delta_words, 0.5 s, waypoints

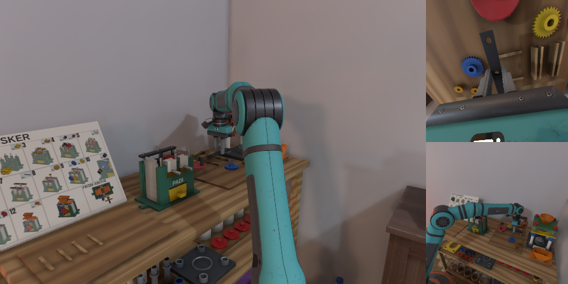R 32 387 1294, 0 100 0, -79 0 61, 21. Base. Camera 464, 0 26 97, 100 0 0

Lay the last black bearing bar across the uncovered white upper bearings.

R left 71 up 115 near 152 cw 1 close 21 B500500500
